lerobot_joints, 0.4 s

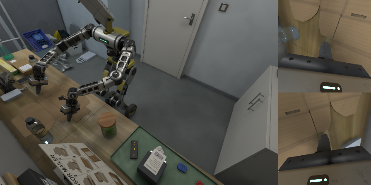R joints 68 26 -71 57 54 -63 -57, 664 -214 771, 45 0 -89, 89 0 45, 0. L joints 71 23 -78 56 58 -61 -53, 665 187 771, 45 0 -89, -89 0 -45, 0. Torso joints 329. Base. Camera 825 835 1602, -59 -37 -72, -59 81 7
{"right_j1.pos": 67.9, "right_j2.pos": 25.7, "right_j3.pos": -71.5, "right_j4.pos": 56.8, "right_j5.pos": 54.5, "right_j6.pos": -62.7, "right_j7.pos": -57.3, "right_grip.pos": 0, "left_j1.pos": 71.2, "left_j2.pos": 23.1, "left_j3.pos": -78.5, "left_j4.pos": 55.6, "left_j5.pos": 57.8, "left_j6.pos": -60.9, "left_j7.pos": -53.4, "left_grip.pos": 0, "t1.pos": 329.4, "forward.pos": 0.0, "left.pos": 0.0, "turn_left.pos": 0.0}

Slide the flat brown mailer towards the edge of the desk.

{"right_j1.pos": 66.4, "right_j2.pos": 30.3, "right_j3.pos": -74.2, "right_j4.pos": 66.1, "right_j5.pos": 53.3, "right_j6.pos": -63.0, "right_j7.pos": -51.1, "right_grip.pos": 0, "left_j1.pos": 70.1, "left_j2.pos": 28.1, "left_j3.pos": -81.1, "left_j4.pos": 65.3, "left_j5.pos": 56.3, "left_j6.pos": -60.9, "left_j7.pos": -47.4, "left_grip.pos": 0, "t1.pos": 329.7, "forward.pos": 0.0, "left.pos": 0.0, "turn_left.pos": 0.0}
